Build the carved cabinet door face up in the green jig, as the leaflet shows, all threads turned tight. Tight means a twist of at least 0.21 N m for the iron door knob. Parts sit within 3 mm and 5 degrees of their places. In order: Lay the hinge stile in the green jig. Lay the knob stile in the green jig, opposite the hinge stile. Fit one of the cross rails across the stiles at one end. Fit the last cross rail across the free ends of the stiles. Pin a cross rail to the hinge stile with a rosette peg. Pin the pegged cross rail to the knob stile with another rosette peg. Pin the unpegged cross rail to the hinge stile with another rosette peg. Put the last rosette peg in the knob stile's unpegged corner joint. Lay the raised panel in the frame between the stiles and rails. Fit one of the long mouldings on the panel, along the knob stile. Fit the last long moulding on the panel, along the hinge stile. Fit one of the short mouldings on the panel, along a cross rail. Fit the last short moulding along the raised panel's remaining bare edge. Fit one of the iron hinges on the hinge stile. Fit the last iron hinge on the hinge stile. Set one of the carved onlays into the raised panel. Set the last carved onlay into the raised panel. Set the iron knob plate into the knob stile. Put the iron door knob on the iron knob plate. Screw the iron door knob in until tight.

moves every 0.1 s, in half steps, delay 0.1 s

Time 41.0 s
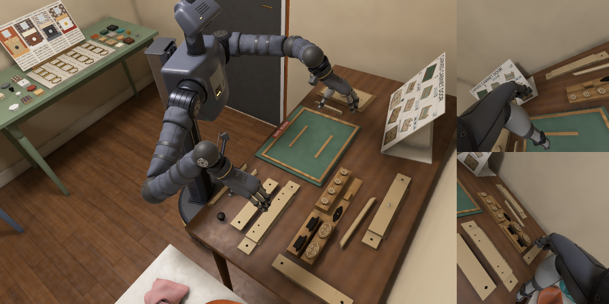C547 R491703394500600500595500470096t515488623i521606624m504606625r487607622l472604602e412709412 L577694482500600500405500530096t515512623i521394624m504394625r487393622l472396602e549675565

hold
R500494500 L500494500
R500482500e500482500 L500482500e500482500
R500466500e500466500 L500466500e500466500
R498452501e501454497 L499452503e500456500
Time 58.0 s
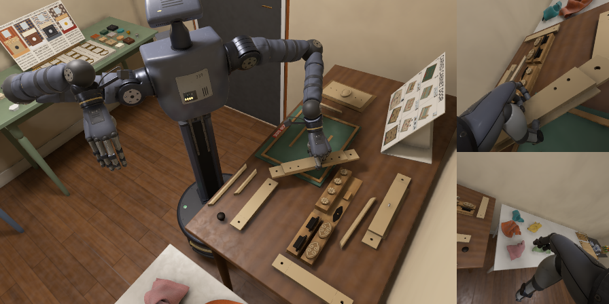C547 R403651405500600500537500407096t515488623i521606624m504606625r487607622l472604602e322625455 L559747464500600500474500597028t516482608i517423607m506455563r490457556l478458550e566678566

L552500555502462499500
L552498555502460499500
L552500555502460499500
L551502553502462499500
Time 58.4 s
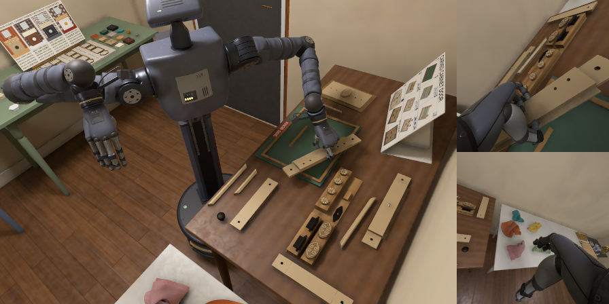C547 R403650405500600500537500407096t515488623i521606624m504606625r487607622l472604602e322625455 L570747476500600500448500585028t516482608i517423607m506455563r490457556l478458550e557684577

L549506554502462499500
L548514550500462500500
L544524545500466500500e471522518
L530528531502478499500
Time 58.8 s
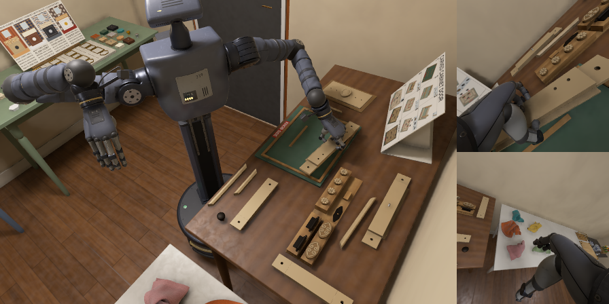C547 R403651405500600500537500407096t515488623i521606624m504606625r487607622l472604602e322625455 L581749486500600499426500568028t516482608i517423607m506455563r490457556l478458550e549690583

L513528516502490499500
L504516505
L500504500
hold
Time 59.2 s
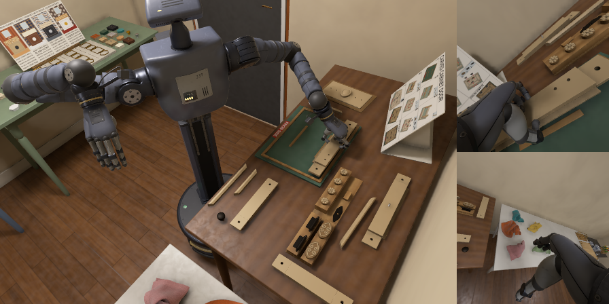C547 R404651405500600500537500407096t515488623i521606624m504606625r487607622l472604602e322625455 L584754490500600500422500562028t516482608i517423607m506455563r490457556l478458550e548691583

hold
hold
L497502499499498498500
L496504500497498499500
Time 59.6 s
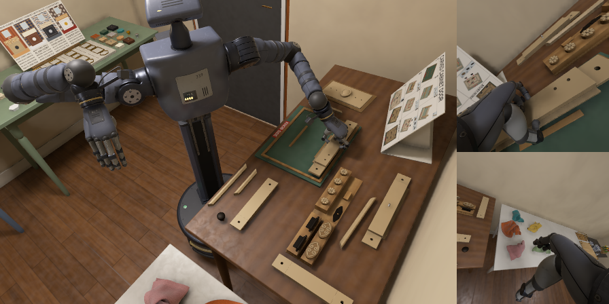C547 R403650405500600500537500407096t515488623i521606624m504606625r487607622l472604602e322625455 L584754489501600500422500562028t516482608i517423607m506455563r490457556l478458550e548692583

L496506500497498499500
L496506501497498499500
L498506501
L498506501
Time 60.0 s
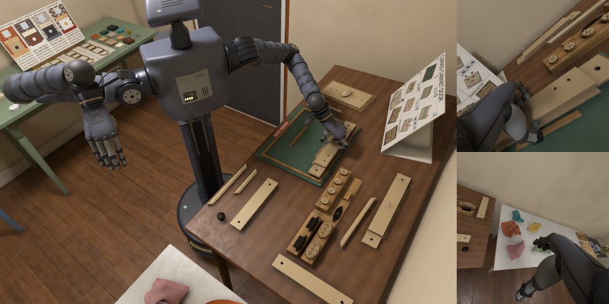C547 R403650405500600500537500407096t515488623i521606624m504606625r487607622l472604602e322625455 L583756489501600498421502561028t516482608i517423607m506455563r490457556l478458550e546694583

L500508500
L500508500t502484495
L500508500
L499506498
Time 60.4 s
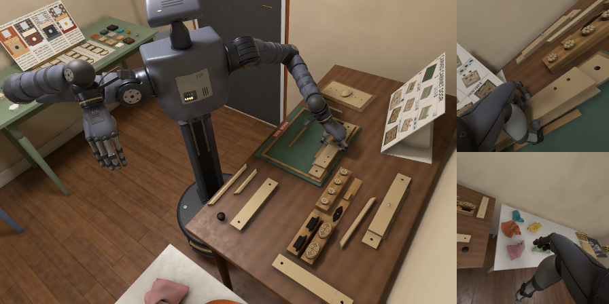C547 R403650405500600500537500407096t515488623i521606624m504606625r487607622l472604602e322625455 L583757489501600498421502561028t517482608i517423607m506455563r490457556l478458550e546694583

L499508498
L500510500
L500510500
L500500500
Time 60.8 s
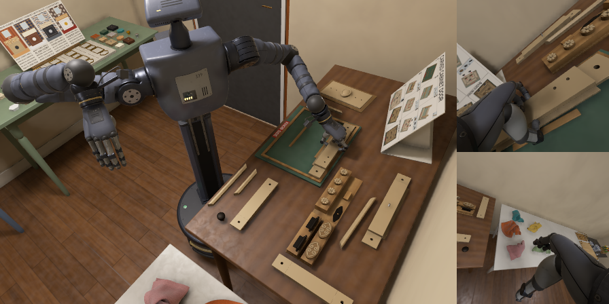C547 R403650405500600500537500407096t515488623i521606624m504606625r487607622l472604602e322625455 L583758489501600498421502561028t516482607i517423607m506455563r490457556l478458550e546695583

hold
hold
hold
hold
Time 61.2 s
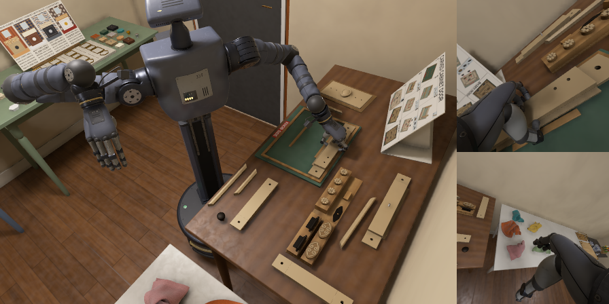C547 R404651405500600500537500407096t515488623i521606624m504606625r487607622l472604602e322625455 L583758489501600498421502561028t516482608i517423607m506455563r490457556l478458550e546695583

hold
hold
L503498501
L501498504
L501500502
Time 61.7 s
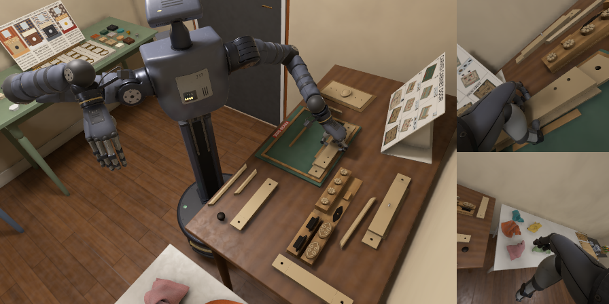C547 R403650405500600500537500407096t515488623i521606624m504606625r487607622l472604602e322625455 L583758489501600498421502561028t516482608i517423607m506455563r490457556l478458550e546694583

L498502501502498499500
L500504500
L500502500
L499502498
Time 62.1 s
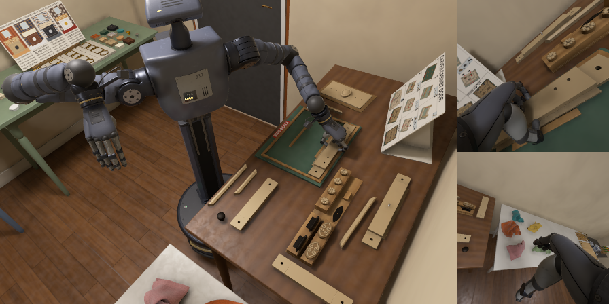C547 R403650405500600500537500407096t515488623i521606624m504606625r487607622l472604602e322625455 L583758489501600499421502561028t516482608i517423608m506455563r490457556l478458550e546695583

hold
hold
L498500501500500500500
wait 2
L500500500t501491498i500510498
L500498500t500499500i500501500
L500496500t500501500i500499500
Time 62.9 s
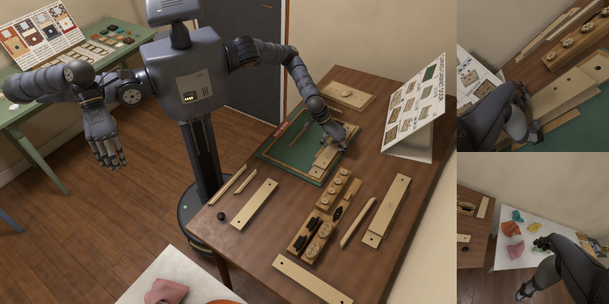C547 R403651405500600500537500407096t515488623i521606624m504606625r487607622l472604602e322625455 L583759489502600499421502561028t516482608i516423608m506455563r490457556l478458550e546695583

L500492500t500502501i500497502
L500476500t500503502i500497503
L504462494t500502501i500499502
L515456466t499505505i499497505m500501504r500502502l500501501
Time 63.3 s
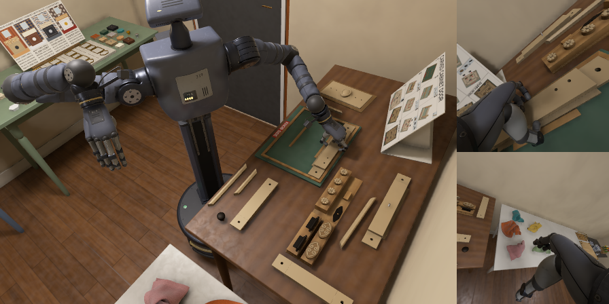C547 R403650405500600500537500407096t515488623i521606624m504606625r487607622l472604602e322625455 L583755489502600499421502561033t516486609i516419610m506455563r490457556l478458550e546694583

L529460433i499498504m500502507r500502506l501502505e562484444
L540476409m500502507r500501505l500501504
L544492399500502500500m500500506r500501503l500500505
L546496403t500499500m500500505r500500505l500501504e553498406
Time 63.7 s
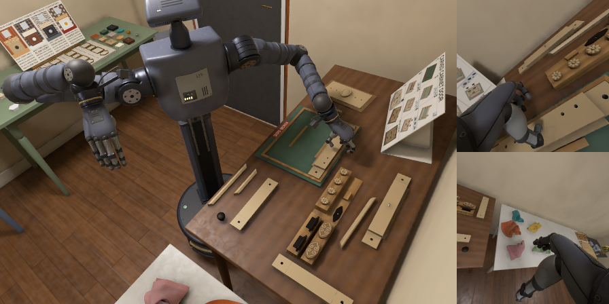C547 R403650405500600500537500407096t515488623i521606624m504606625r487607622l472604602e322625455 L589749474502600499421502561037t515490614i516417614m506457570r490459561l478460555e560691567

L544496410500500500500l501501504e529526409
L541498409m500500502r500500504e508552405
L538502401
L543500395498502501500
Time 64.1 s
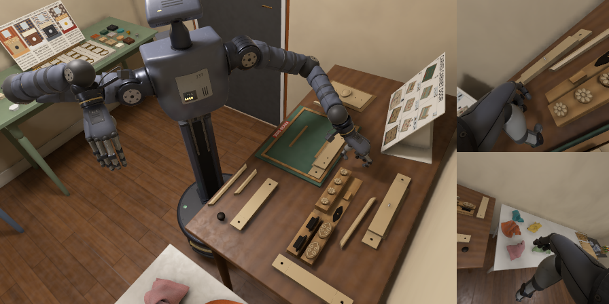C547 R403650405500600500537500407096t515488623i521606624m504606625r487607622l472604602e322625455 L599748455501600500421501561036t515489613i516417614m506457574r490460565l479461559e564699546

L544502393
L544502394
L543500395500500500500
L540500398
